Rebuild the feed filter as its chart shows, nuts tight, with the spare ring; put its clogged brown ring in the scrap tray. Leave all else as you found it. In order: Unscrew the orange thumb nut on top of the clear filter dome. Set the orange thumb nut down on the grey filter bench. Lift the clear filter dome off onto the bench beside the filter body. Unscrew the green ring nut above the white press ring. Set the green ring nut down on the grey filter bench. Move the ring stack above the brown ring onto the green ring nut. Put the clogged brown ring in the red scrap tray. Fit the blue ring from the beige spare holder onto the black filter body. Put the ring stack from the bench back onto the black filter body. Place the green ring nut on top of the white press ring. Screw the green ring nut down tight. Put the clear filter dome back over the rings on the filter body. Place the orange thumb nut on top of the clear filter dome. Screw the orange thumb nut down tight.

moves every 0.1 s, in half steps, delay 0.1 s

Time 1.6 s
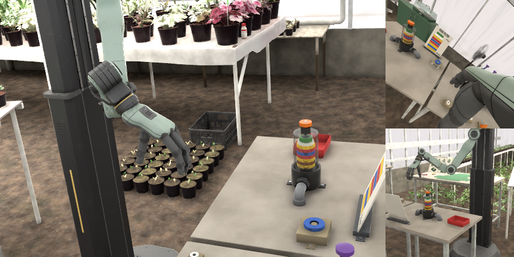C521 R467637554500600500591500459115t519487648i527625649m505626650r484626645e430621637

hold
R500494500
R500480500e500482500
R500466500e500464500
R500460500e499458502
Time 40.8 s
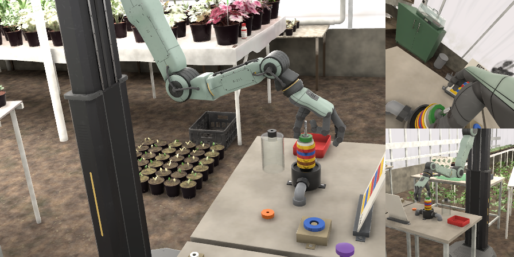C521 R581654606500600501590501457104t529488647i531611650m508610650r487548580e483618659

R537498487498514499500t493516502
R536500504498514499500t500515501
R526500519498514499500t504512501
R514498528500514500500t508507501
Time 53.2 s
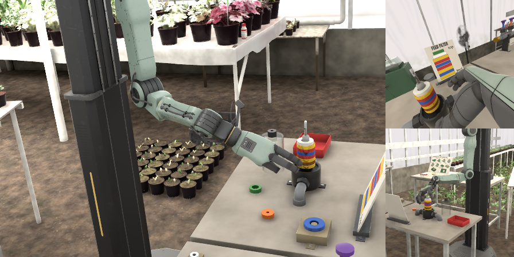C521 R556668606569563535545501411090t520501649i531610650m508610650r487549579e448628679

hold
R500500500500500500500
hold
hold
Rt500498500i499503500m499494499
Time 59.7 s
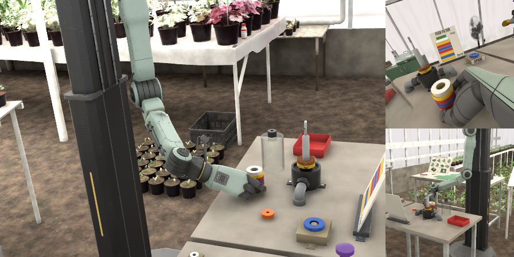C521 R531692611561560552565499424031t520522649i520590650m508554576r487551567e448628677

Rt500510499i501489498
Rt500511499i501488498
Rt500508499i501491499
R502502501500498500500t500503500i500498500
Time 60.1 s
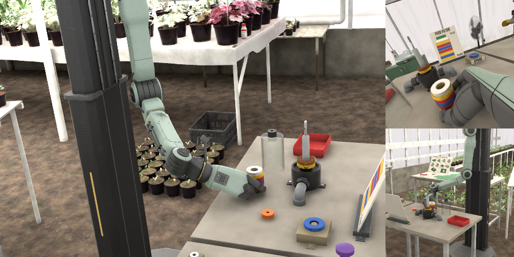C521 R531692611561560552565499424031t520521649i520590650m508554576r487551567e448628676

Rt500500499i500501500
R500500500t500499500i500501500
hold
R500500500500502500500t500499500i500501500
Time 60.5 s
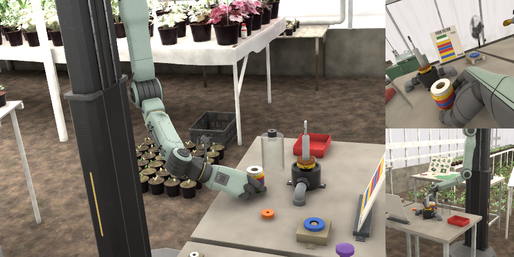C521 R531692611560560552566499425034t520520649i520592650m508554576r487551567e448628676

Rt500497500i500503500
Rt500493500i500507500m500499504r500499503
R498498499t500491500i500509500m500499507r500497507
R489496491t500490500i500510500m500500507r500497508
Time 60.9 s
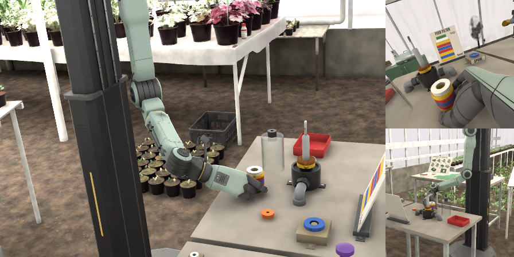C521 R531692611561560552565499424041t520515649i520597650m508553578r487551569e448628676

R479492481t500490500i500510500m500500507r500499507
R469480469t500490500i500510500m500500506r500500505
R465466460t500490500i500510500m500499505
R481444457r500500502
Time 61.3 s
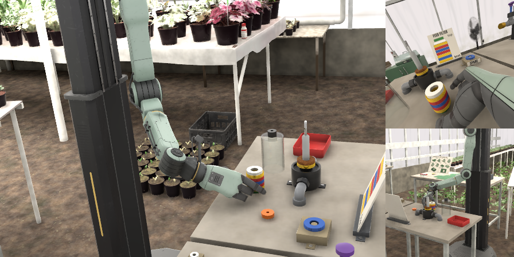C521 R526689606561560552565499424060t520502649i519610650m508553587r487548578e448628675

R503424463498498503500
R531418474492496509500r500500501
R556424486489496515500
R579442498485496519500
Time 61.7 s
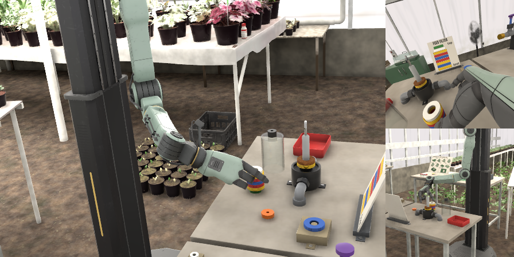C521 R529673598557565550566499425067t520497649i519615650m508552589r487548579e449627672

R594460512481494521500
R600478522478492522500
R600490526477494521500
R594494528478494520500
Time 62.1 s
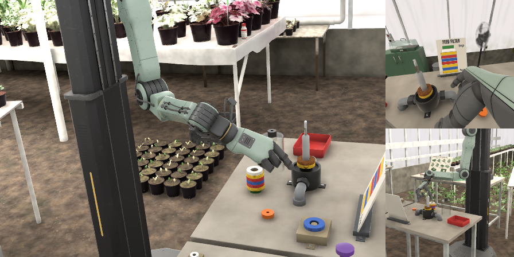C521 R548666601542580542570500429067t520497649i519615650m508552589r487548580e454627669

R586496527480494519500
R564498520485496514500
R541498514491498509500
R518500505
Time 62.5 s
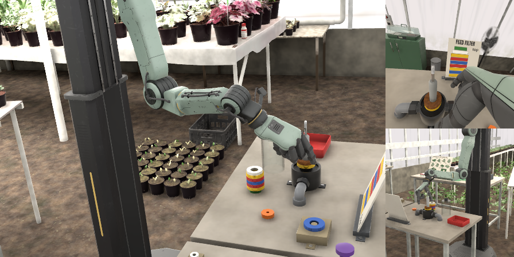C521 R565666606530590532573500431067t520497649i519615650m508552589r487548580e462625666

R503500502498500499500
hold
R500500500500500500500
R502502501t500502500
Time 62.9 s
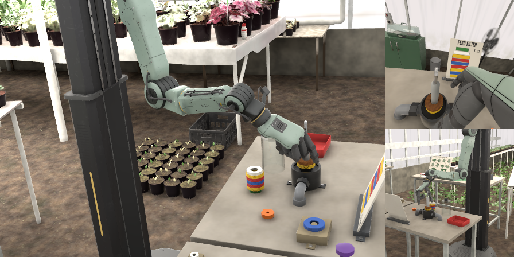C521 R566666606529591531573500431067t520497649i519615650m508552589r487548580e463625666

R508508507t500505500i500496500
R514516515t500508500i500493500
R521524523t499510500i500490500
R526528528t499510500i500490500
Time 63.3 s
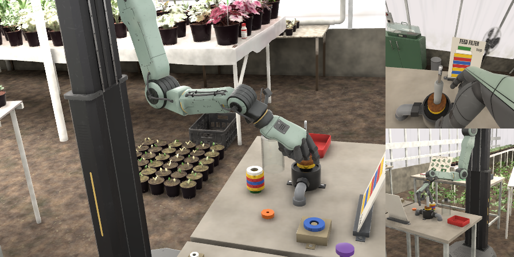C521 R568669608529591531573500431058t520504649i520609650m508552589r487548580e463625666

R524526527t500511500i500490500
R517518519t500510500i500490500
R509510509t500509500i500490500
Rt500498500i500499500
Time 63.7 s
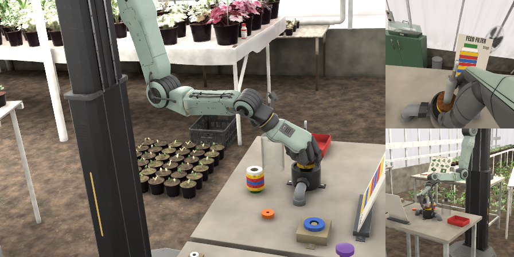C521 R573674613529591531573500431038t519517649i520596650m508552589r487548580e464625667

Rt501507499i501492499m500500499r500500499
Rt500499500i500497500m500500501r500500501
Rt500503500i500496500r500500501
R500496500t500507499i500493499m500501500r500500499
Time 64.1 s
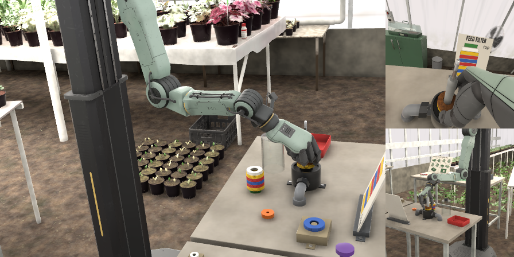C521 R573674613529591531573500431034t520519649i520591650m508552589r487548580e464625667

R500484500t501520497i502482496m500500497r500500496
R500468500t502530494i504472493m500499496
R500442500t502527494i504474494m500500496r500500496
R500422500i503475494m500500496r500500497
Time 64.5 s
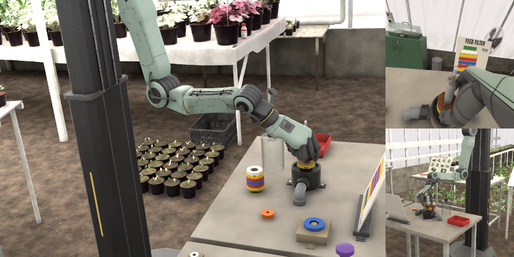C521 R573669613529591531573500431030t520521649i520589650m508552586r487548576e464625667

R500412500t501523495i502478495m500500496r500500497
R502410501t501520496i502480496m500500496r500500497
R502412501t501517497i503482497m500500496r500501497
R501416498t501516498i503484498m500500496r500501497
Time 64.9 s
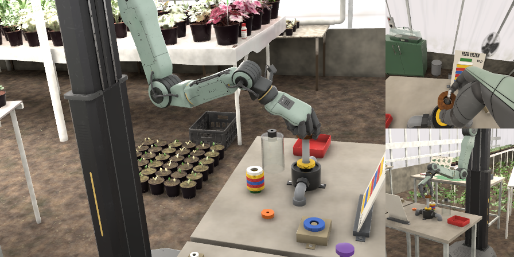C521 R573649613529591530572500431030t520522648i519589650m508552581r487549572e466625666

R501434498t500514498i502485498m500500497r500501497
R500456500t500513498i501486498m500501497r500501497
R500478500t500512498i501488498
R500494500t500510498i501489498m500502499r500502499
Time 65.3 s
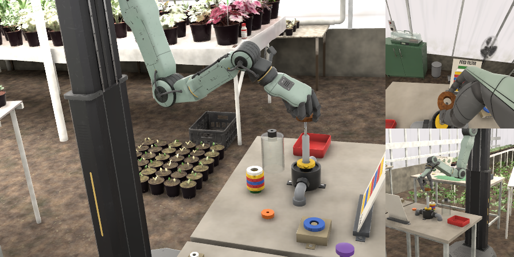C521 R573636613529591531572500431031t520521649i519589650m508553577r487550568e470623663

Rt500509499i501491499m500501499
hold
R501500503500498500500t501512498i502489498
R503494511499494502500t501512499
R508486523499488502500
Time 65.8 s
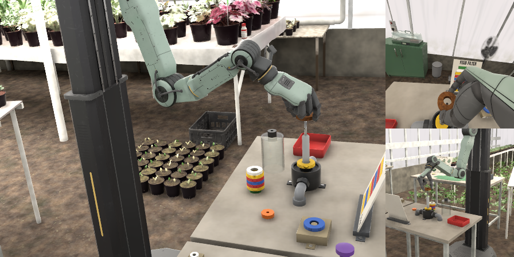C521 R573636614528591531573500432032t519521648i520589650m508554575r487552568e471623662

R514480540496478503500t500513498i501487498
R520480555496470503500t501515498i502486498
R524488564496466503500
R525502567495464504500t501514498i502487498
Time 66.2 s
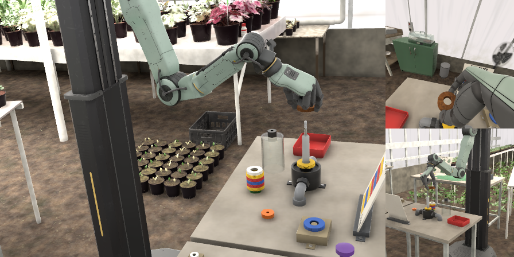C521 R576632624521592533584500446032t519521649i520589650m508554575r487552568e474622662

R525518567494462503500t501513498
R524532568495462502500i501488498
R524550568495462502500t501512498
R523562570495462502500
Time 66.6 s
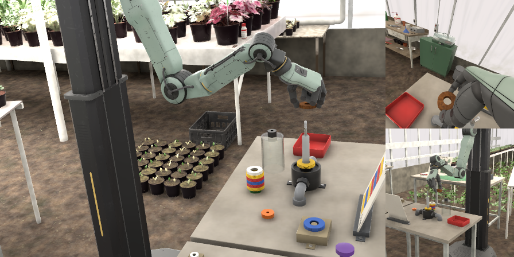C521 R581638639509594533596500473032t519521649i520589650m508554575r487552568e478621663

R523570570496464500500
R522576567496464500500
R522576567496464500500
R523576570494464499500
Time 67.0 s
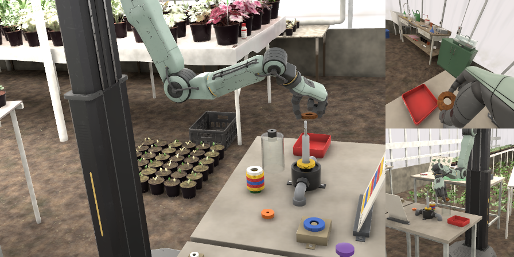C521 R585654654499595530600501501032t520521649i520589650m508554575r487552568e480621666

R523578570495464497500t501513498
R521576569495464497500
R520572566495466497500
R519566561495468497500
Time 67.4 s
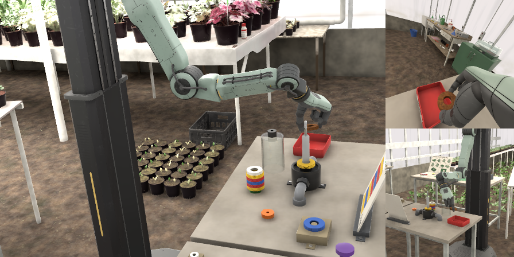C521 R590671669492597524596501529032t520521648i520589650m508554575r487552568e485619669

R516550546497476498500
R511534529497484496500
R506516515
hold
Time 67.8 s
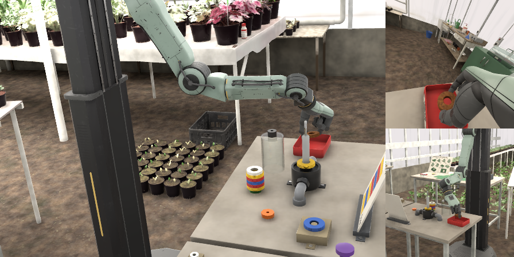C521 R593681678490597520589500545032t520521648i520589650m508554575r487552568e491617670

hold
hold
R501514498
R500528500
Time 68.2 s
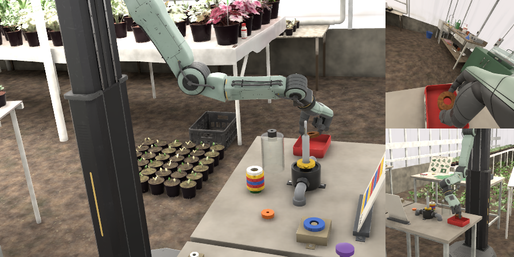C521 R593681678490597520589500545032t520521648i520589650m508554575r487552568e491617670

R498538499
R498542499
R500536500
R502524501
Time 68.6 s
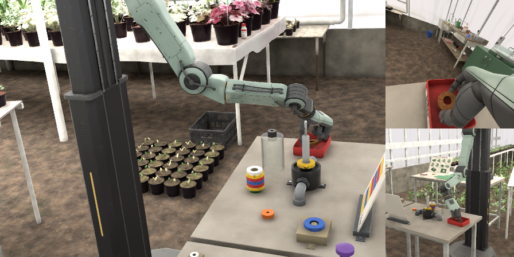C521 R593690678490597520589500545032t520521648i520589650m508554575r487552568e492616670

R500512500
hold
hold
hold
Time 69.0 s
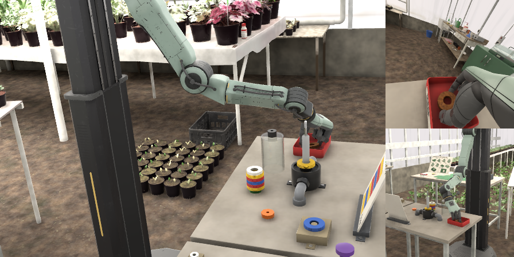C521 R593692678490597520590500545031t520521648i520589650m508554575r487552568e493616670

R500502500500498500500t500510499i501490499
Rt500503500i500497500
Rt500499500i500501500
hold
R500500500500502500500t500499500
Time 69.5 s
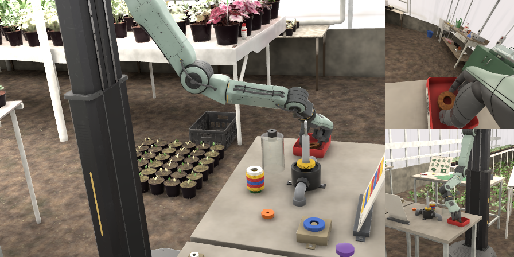C521 R593692678490597520589500545033t520521649i519591650m508554575r487552568e493616670

Rt500498500i500501500
Rt500496500i500502500
R500498500t500495500i500504500
R500482500t500495500
